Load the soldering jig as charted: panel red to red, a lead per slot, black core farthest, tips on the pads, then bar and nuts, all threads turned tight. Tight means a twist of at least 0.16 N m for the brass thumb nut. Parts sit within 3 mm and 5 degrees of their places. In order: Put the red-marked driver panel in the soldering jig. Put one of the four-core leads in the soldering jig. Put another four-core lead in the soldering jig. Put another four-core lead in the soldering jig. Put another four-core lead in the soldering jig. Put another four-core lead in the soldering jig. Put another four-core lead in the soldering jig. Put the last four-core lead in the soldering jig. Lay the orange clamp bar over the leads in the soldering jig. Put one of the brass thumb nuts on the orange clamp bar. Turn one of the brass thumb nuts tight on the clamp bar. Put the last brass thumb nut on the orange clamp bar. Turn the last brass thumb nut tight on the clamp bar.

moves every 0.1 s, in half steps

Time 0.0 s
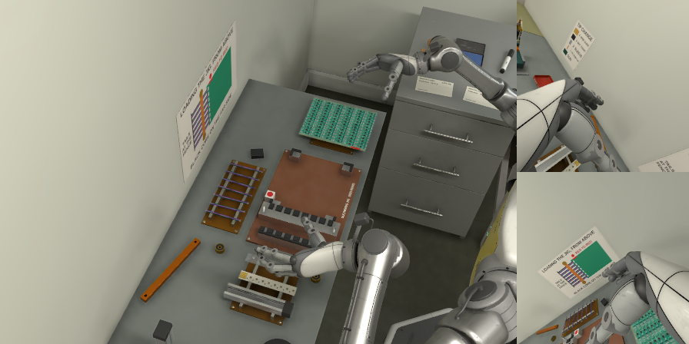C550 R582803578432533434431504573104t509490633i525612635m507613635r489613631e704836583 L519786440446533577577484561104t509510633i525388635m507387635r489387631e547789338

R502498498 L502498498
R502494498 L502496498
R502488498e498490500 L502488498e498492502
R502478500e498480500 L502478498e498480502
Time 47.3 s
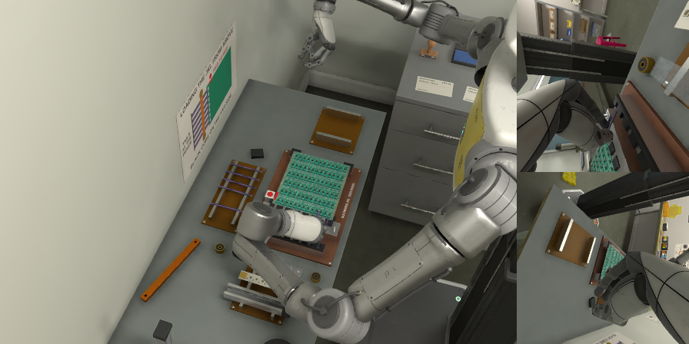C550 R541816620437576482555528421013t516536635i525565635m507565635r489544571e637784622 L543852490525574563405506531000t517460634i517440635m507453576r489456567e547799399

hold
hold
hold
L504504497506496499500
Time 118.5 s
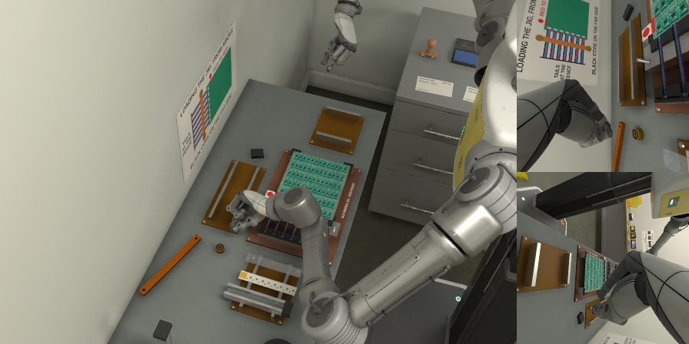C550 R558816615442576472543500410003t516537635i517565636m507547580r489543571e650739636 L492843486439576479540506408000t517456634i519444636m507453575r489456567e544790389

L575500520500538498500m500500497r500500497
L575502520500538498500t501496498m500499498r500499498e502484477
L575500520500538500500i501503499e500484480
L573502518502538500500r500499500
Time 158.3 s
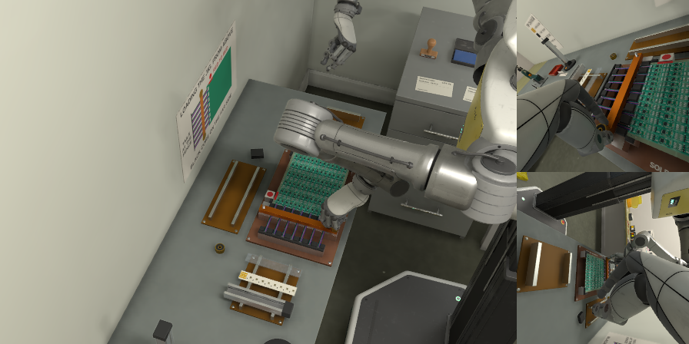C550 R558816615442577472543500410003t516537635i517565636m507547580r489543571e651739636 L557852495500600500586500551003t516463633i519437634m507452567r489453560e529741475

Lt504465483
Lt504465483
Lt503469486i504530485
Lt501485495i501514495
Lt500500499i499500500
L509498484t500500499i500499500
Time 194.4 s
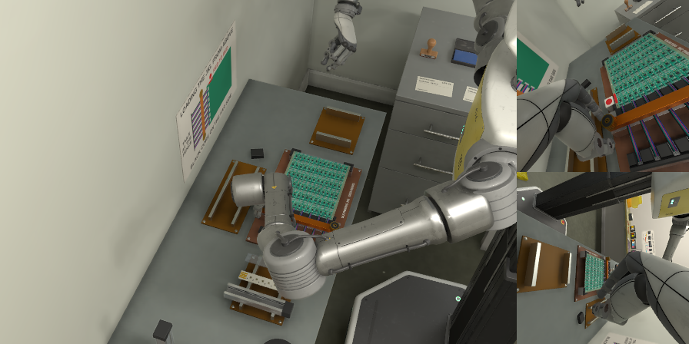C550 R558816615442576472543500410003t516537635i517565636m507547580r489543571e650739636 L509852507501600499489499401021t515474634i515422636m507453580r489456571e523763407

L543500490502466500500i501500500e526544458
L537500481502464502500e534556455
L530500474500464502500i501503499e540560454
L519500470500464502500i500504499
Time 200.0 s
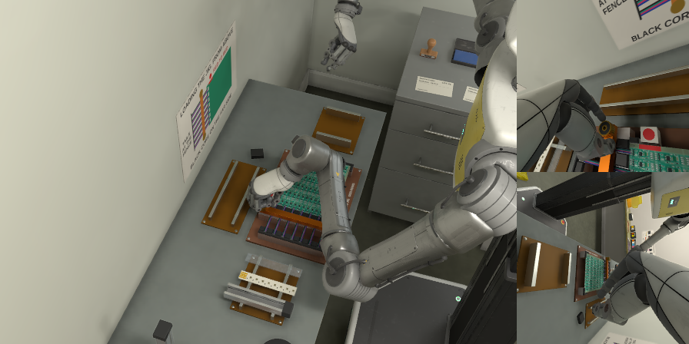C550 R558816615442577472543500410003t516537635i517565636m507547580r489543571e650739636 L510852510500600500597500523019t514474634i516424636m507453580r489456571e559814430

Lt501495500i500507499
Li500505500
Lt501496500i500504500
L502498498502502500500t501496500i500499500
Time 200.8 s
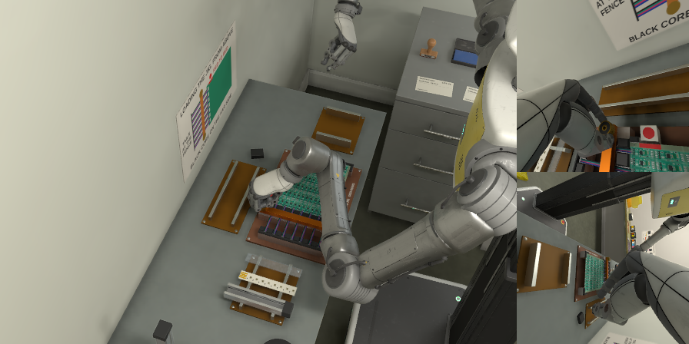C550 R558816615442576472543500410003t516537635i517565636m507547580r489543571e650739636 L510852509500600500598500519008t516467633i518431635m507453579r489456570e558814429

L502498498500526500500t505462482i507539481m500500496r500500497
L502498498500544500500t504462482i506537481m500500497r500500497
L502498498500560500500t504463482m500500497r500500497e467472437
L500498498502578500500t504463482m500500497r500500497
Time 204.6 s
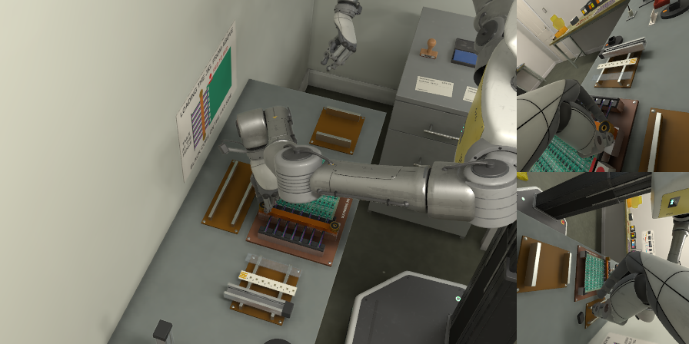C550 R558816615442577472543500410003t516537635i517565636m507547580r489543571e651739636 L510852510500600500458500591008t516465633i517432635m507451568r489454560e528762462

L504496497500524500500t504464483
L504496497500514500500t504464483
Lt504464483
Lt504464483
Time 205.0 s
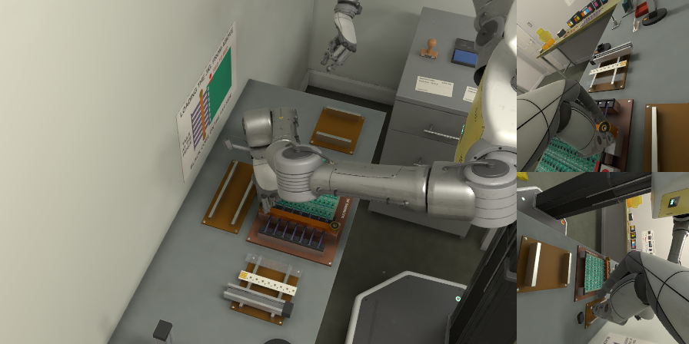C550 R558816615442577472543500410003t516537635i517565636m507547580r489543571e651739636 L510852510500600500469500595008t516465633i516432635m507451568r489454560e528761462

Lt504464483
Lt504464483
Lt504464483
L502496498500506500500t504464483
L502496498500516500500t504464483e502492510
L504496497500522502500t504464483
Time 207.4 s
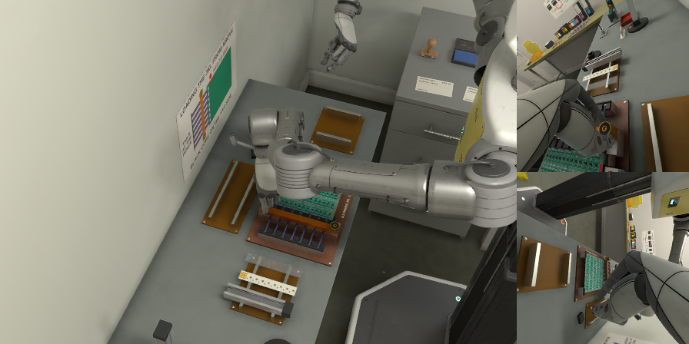C550 R558816615442577472543500410003t516537635i517565636m507547580r489543571e651739636 L510852510500600500483500599012t516468634i516429635m507451568r489454560e527760462

Lt500500499
Lt500502500i500498500
Lt499506500i500494500m500501504r500501503
Lt499507500m500502507r500502506
Lt499504500i500497500m500502508r500503507
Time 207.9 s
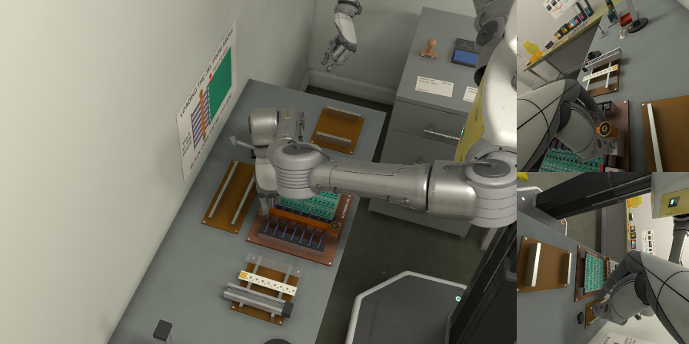C550 R558816615442577472543500410003t516537635i517565636m507547580r489543571e650739636 L510852510500600500483500599020t515474633i516424635m507453573r489456565e527759462

Li500501500m499500507r500501506
Lt500499501m499500505r500500505
Li500501500r500500503
Lm500500502
hold
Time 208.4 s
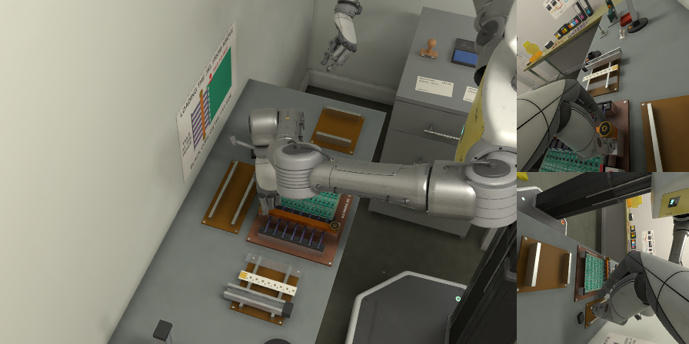C550 R558816615442577472543500410003t516537635i517565636m507547580r489543571e650739636 L510852510500600500483500599019t515474634i516424635m507454579r489457571e527759462

hold
hold
L504500497
hold
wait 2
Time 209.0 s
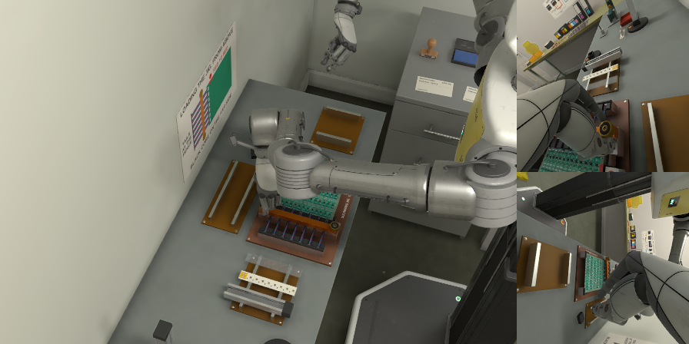C550 R558816615442576472543500410003t516537635i517565636m507547580r489543571e650739636 L510852510500600500483500599019t515474634i516424635m507454579r489457571e527760462

L502480498t499504500i500497500
L501462494502498500500t499507500i500493500
L497446476506490499500t499510500i500490500
L494440450507480497500t498511500i500489500
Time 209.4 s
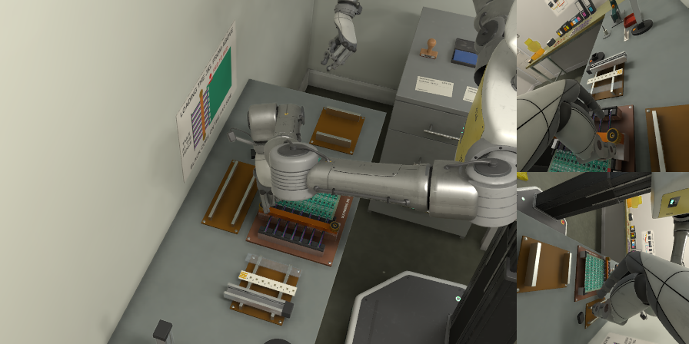C550 R558816615442576472543500410003t516537635i517565636m507547580r489543571e650739636 L510844507500600502479498598031t513482634i516416635m507453580r489457571e524755458

L487444421511470494500t498511499i500490500e465460403
L482454400515466491500t498511499i500490500e467462384
L482460389514464489500t499509500i500492500
L484460387514464489500
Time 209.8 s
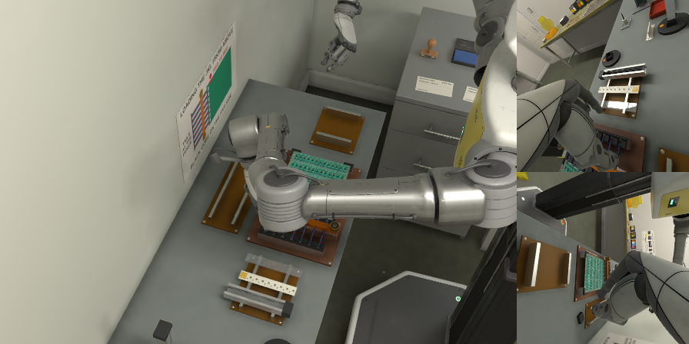C550 R558816615442576472543500410003t516537635i517565636m507547580r489543571e650739636 L506835488504599512456490589051t511495634i516404635m507453580r489457571e518747434

L484462387515464491500
L484462387515462491500
L484462389515464491500e516470383
L484462389515464491500e523468390
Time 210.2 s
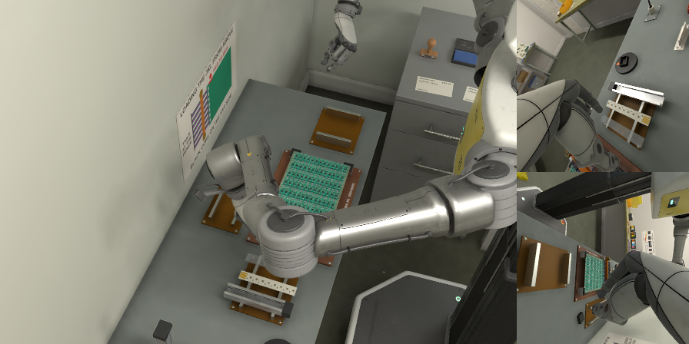C550 R558816615442576472543500410003t516537635i517565636m507547580r489543571e651739636 L503828468504597523436485575052t511496634i516403635m507453580r489457571e519741405

L484462389515464491500e532470392
L485462391515464491500e537474399
L486466395513466491500
L488468405513468491500
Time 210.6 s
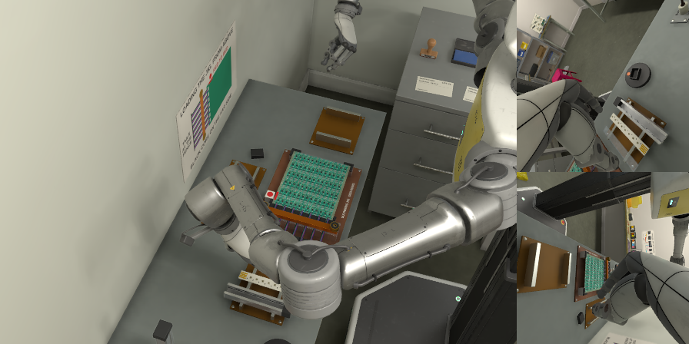C550 R558816615442576472543500410003t516537635i517565636m507547580r489543571e651740636 L499819444502594535416483552052t511496634i516403635m507453580r489457571e527734383

L489474425509476494500
L494482448506484497500
L497490474
hold
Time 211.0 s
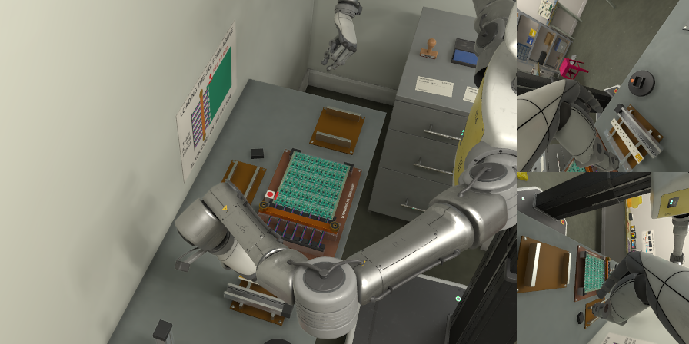C550 R558816615442577472543500410003t516537635i517565636m507547580r489543571e651739636 L497816435500592539411483543052t511496634i516403635m507453580r489457571e533732373

L502500500500500500500
hold
L502498498
hold
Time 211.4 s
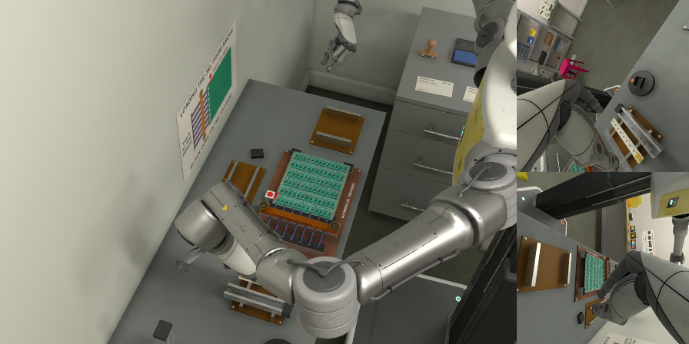C550 R558816615442577472543500410003t516537635i517565636m507547580r489543571e650739636 L497816435500592539411483542052t511496634i516403635m507453580r489457571e533732373

hold
hold
hold
hold
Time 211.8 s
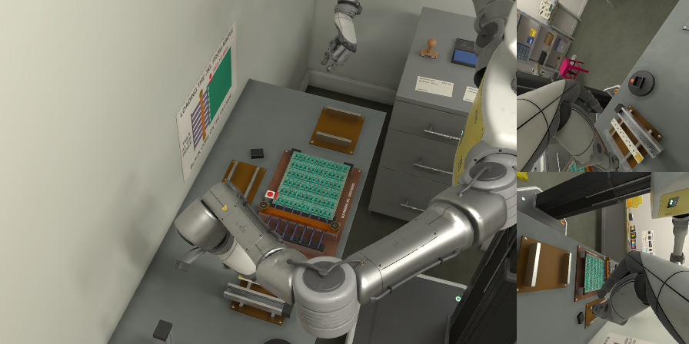C550 R558816615442577472543500410003t516537635i517565636m507547580r489543571e651739636 L497816435500592539411483543052t511496634i516403635m507453580r489457571e533732373

done
